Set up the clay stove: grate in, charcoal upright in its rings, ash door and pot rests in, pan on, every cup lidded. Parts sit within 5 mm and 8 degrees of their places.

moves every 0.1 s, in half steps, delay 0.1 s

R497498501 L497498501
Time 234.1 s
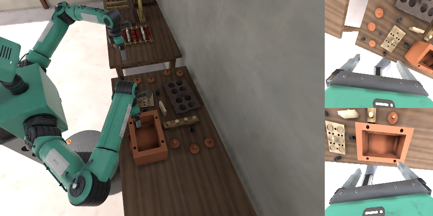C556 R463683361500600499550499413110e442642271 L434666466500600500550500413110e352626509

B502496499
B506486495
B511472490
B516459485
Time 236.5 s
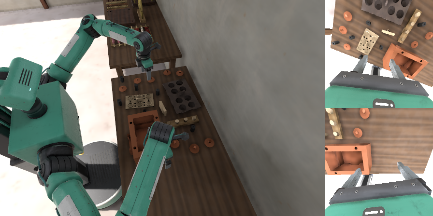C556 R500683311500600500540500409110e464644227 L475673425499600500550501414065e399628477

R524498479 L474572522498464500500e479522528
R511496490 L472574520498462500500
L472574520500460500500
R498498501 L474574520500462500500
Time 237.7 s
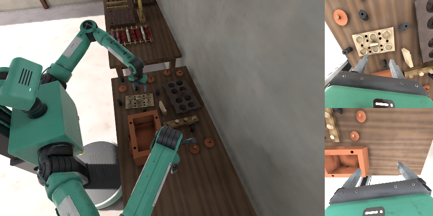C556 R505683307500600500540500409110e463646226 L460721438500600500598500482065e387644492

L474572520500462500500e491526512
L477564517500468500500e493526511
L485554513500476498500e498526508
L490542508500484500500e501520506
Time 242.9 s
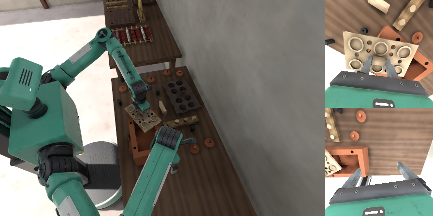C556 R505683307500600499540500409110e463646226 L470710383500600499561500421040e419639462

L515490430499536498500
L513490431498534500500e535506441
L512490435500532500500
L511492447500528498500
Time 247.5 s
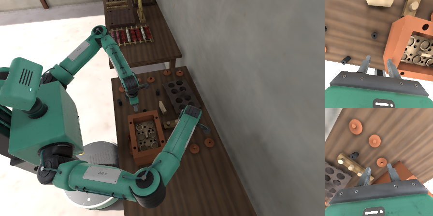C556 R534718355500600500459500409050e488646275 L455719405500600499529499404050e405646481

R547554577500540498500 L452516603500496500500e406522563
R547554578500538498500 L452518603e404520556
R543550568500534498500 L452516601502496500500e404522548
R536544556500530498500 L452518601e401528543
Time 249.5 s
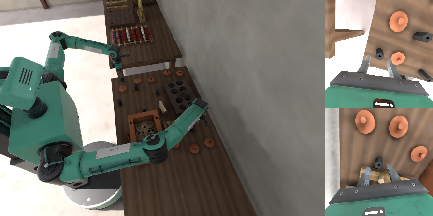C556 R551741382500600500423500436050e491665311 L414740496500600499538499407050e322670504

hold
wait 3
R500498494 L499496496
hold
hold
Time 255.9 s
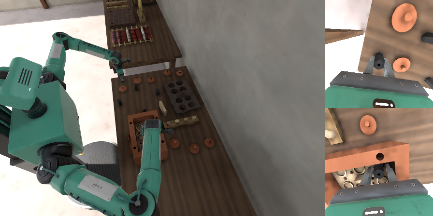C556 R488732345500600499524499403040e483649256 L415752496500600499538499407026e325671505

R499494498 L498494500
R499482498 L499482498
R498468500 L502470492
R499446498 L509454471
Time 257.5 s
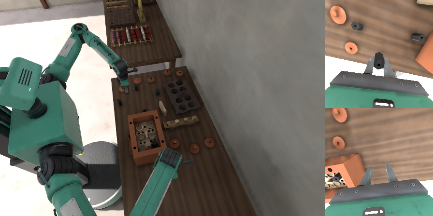C556 R509717299500600501524501403040e461656220 L436725440500600500532501405026e366655503

R539494409 L537466402e595466456
R529494433 L537466402500504500500
R516496459 L539466402500504498500
R506496483 L536466404
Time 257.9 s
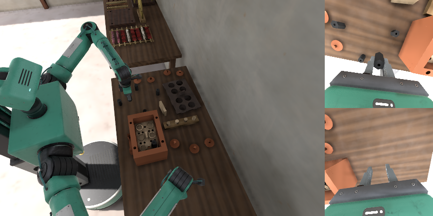C556 R516716281500600501524501403040e453662213 L445718418500600501529501404026e387647493

L536468404498504500500e582472434
R498496501 L537472402e580472427
L537476400498504500500
L538486398
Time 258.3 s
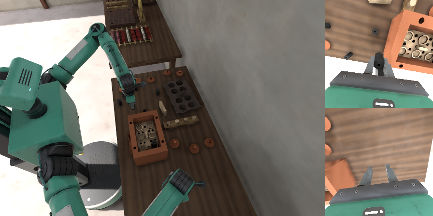C556 R517716280500600500524500403040e453662212 L453712397500600500527500404026e406641478

L537496402500504498500
L533508416e559500426
L525520434
L513532464498502500500
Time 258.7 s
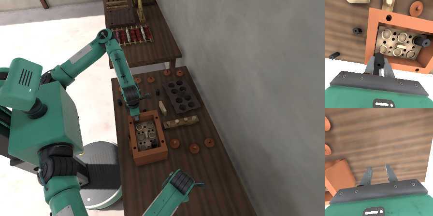C556 R517716280500600500524500403040e453662212 L461712377500600501525501403026e421640461

L503538486
L499532498
L496522501
L496512501
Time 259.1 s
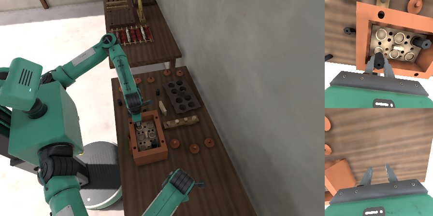C556 R517716280500600500524500403040e453662212 L463720374500600500524500403026e425644457

L498506501
hold
hold
L498498501
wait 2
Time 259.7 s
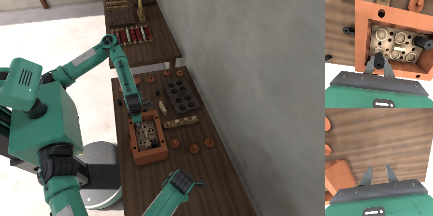C556 R517716280500600500524500403040e453662212 L463721374500600500524500403026e426645457

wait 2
R497498505 L497500503
L495500505
hold
R496496501
hold
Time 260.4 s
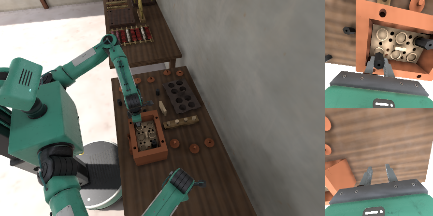C556 R517716281500600500524500403040e453662212 L462722374500600500524500403026e425645457

L498498500
L498506500
L498514500
L498524500
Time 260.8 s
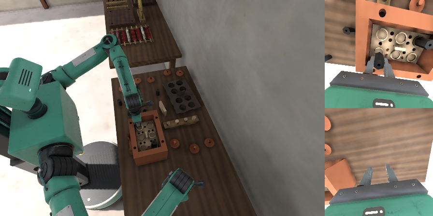C556 R517716280500600500524500403040e453662212 L462722374500600500524500403026e426645457

L498528501e507514496
L498526501e505508497
L498520501e505510495
L498516501
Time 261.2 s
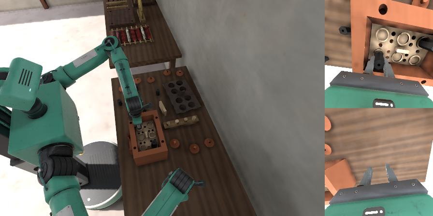C556 R517716280500600500524500403040e453662212 L463728374500600500524500403026e427648457

L498514501500500500514
L498508501
hold
hold
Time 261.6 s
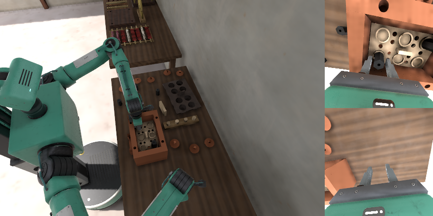C556 R517716280500600500524500403040e453662212 L463731374500600500524500403040e427650456

hold
L498486500
L498468500
L498448501
L497436505
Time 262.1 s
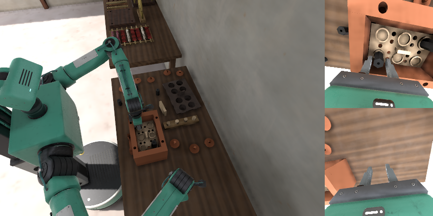C556 R517716280500600500524500403040e453662212 L463728374500600500524500403040e427648456

L494450525500496500500
L490472547500492500510e470484536
L485490577500488500500e457492557
L481498600500486500500e442500574
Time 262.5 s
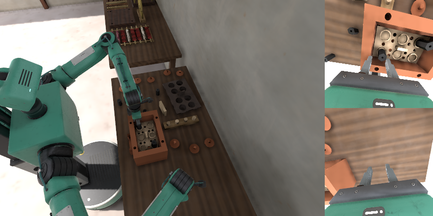C556 R517716280500600500524500403040e453662212 L462718379500600500527500404050e422643461

L480502613500484500500e430504582
L478504614500482500500
R498498500 L478510612500482500500
L480518613502482500500
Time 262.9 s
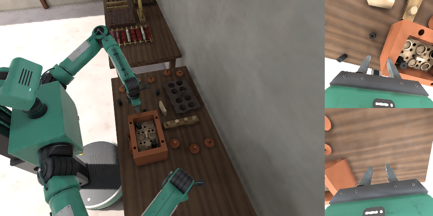C556 R517716281500600500524500403040e453662212 L458719405500600499540499408050e403645482

L480524613502484500500e428520556
L481526611502484500500e425518554
L479526610500484500500e424520547
L479526610500482500500
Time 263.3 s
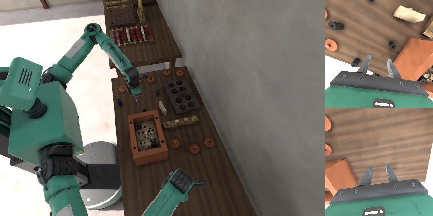C556 R517716280500600500524500403040e453662212 L454724426500600500549500413050e391648491

L481526611502482499500
L479528610502484500500
L478528612502484500500
L479526608500484500500e437518521
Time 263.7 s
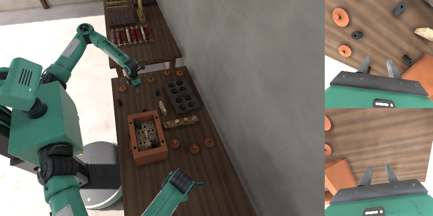C556 R517716280500600500524500403040e453662212 L450731453500600500561500421050e371656502

L483524595500486500500
L487522577502488500500
L490524549502492500500
L494522525
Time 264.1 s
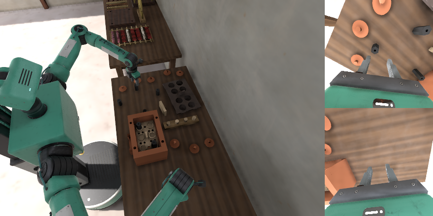C556 R517716281500600500524500403040e453662212 L447735470500600500568500427050e363658504

L498518508
L500512502
hold
L498500500
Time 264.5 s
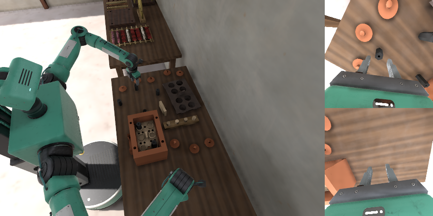C556 R517716281500600500524500403040e453662212 L447740473500600500569500428050e362660504

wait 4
L499498498
hold
hold
hold
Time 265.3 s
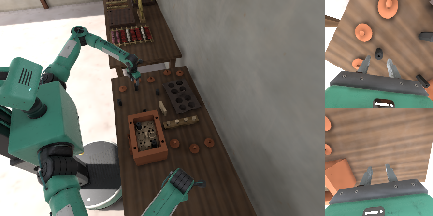C556 R517716281500600500524500403040e453662212 L447740473500600500569500428050e362661504

L500510500
L500524500
L498540500
L498548500
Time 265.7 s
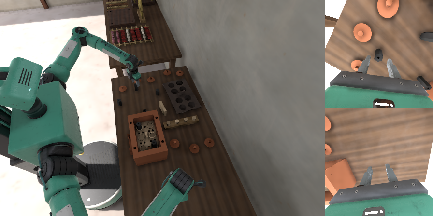C556 R517716280500600500524500403040e453662212 L447743473500600500569500428050e363662504

L498542500e513512499
L498530500e511504499
L498514501
hold
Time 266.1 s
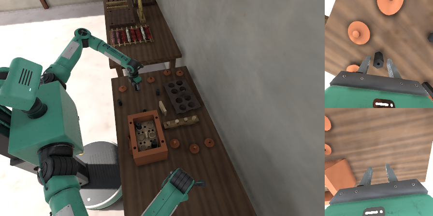C556 R517716281500600500524500403040e453662212 L447752473500600500569500428050e365664504

hold
L498498500499500498464
hold
L498498500500500500500
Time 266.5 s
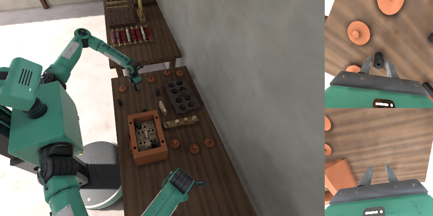C556 R517716281500600500524500403040e453662212 L447752473501600500569499428026e364664504

hold
L500496500
L498486500
L499472494
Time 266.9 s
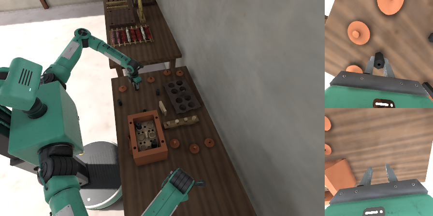C556 R517716280500600500524500403040e453662212 L447752473500600500569500428026e365664504

L506454475500504500500
L516444452500508500500
L524446430500512500500
L529452415500514500500e559468479
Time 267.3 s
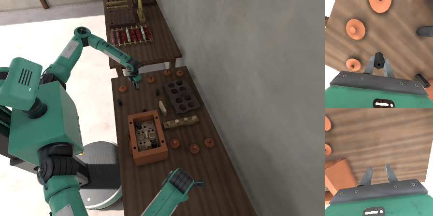C556 R517716281500600500524500403040e453662212 L450741464500600500565500424026e369660503

L529454406500514500500
L529454406500514500500
L529454406498514500500
L531454407498514500500e569472463
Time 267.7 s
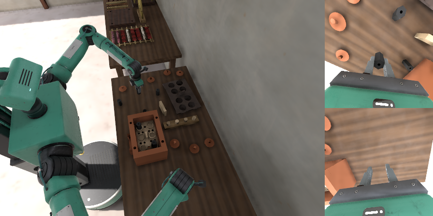C556 R517716280500600500524500403040e453662212 L456732446500600500558500418026e380655498

L531454407498516500500e573470456
L531454407500516500500e569472455
L529456408500514500500e568476451
L529456408500514500500e567476446
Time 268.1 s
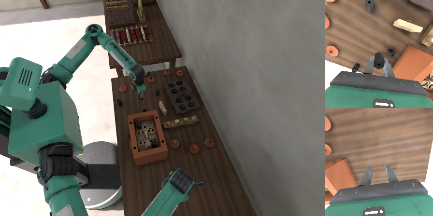C556 R517716280500600500524500403040e453662212 L463723426500600500548500412026e395649490

L529456408498514500500e563478444
L529456406499516498500e563478437
L532464405500516498500e564484433
L532472403500516500500e565490428
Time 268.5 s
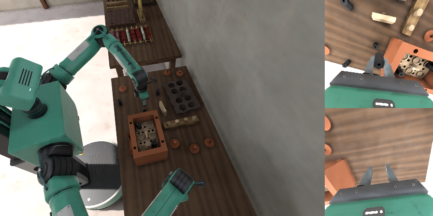C556 R517716280500600500524500403040e453662212 L471713403500600500537500407026e412642473

L533484401498516500500e564496423
L532494405498514500500e560502422
L524510419499512498500
L517526440500510498500
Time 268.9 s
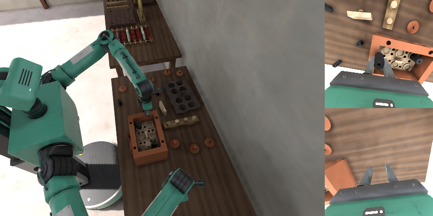C556 R517716280500600500524500403040e453662212 L477711384500600500528500404026e422642461

L508534469
L502536490498502500500
L498530500
L498520501
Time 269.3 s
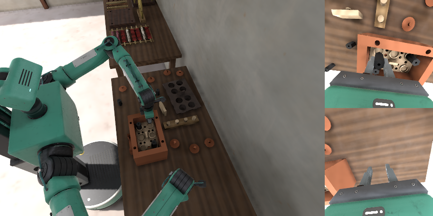C556 R517716280500600500524500403040e453662212 L479720378500600499524499403026e428647455

L498510500
L498504500
L498502501
hold
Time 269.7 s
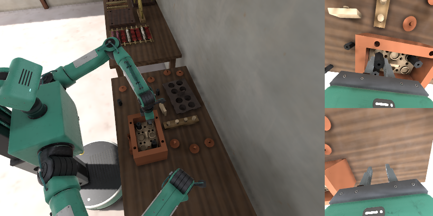C556 R517716280500600500524500403040e453662212 L479721378500600499524499403026e428648454

hold
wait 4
L496496501
hold
hold
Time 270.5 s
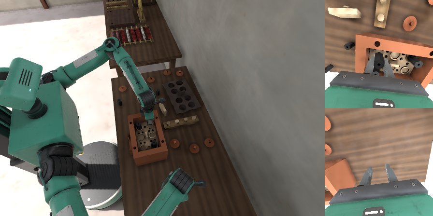C556 R517716280500600500524500403040e453662212 L479721378500600499524499403026e428648455

hold
L498508501
L496518501
L496524501e505510495
L496528499e505510495
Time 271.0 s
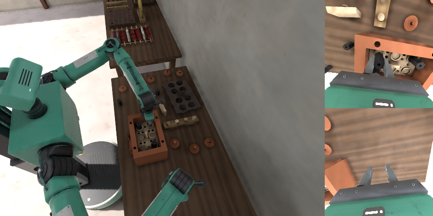C556 R517716280500600500524500403040e453662212 L479724378500600499524499403026e428649455

L496526499
L498520501
L498516501
L498514501500500500514
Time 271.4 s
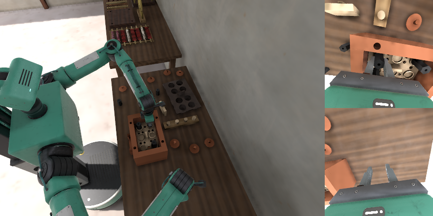C556 R517716280500600500524500403040e453662212 L479729378500600499524499403026e429651454

hold
hold
hold
L498496501
L498484501
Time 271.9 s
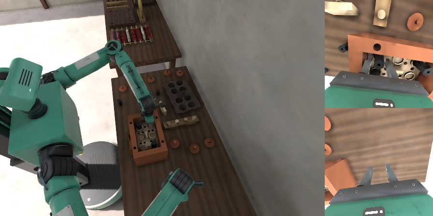C556 R517716280500600500524500403040e453662212 L479731378500600499524499403040e429652454

L498468501
L498450501
L497438505
L501452523500496500500e487476509
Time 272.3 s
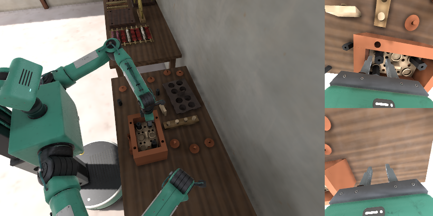C556 R517716280500600500524500403040e453662212 L479723378500600499524499403040e428650455

L503476546500494500510e482486524
L508492574500490500500e473500543
L511498597500486500500e466508553
L512502610500484500500e461508556
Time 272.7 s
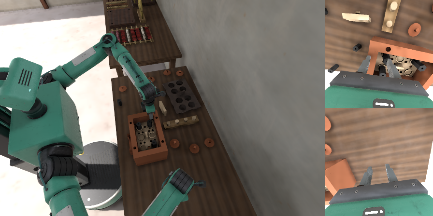C556 R517716280500600500524500403040e453662212 L481718390500600499530499405050e424646460

L511504612502484500500
L512512610502486499500
L512520610500486498500
L512528610500486500500e468520539
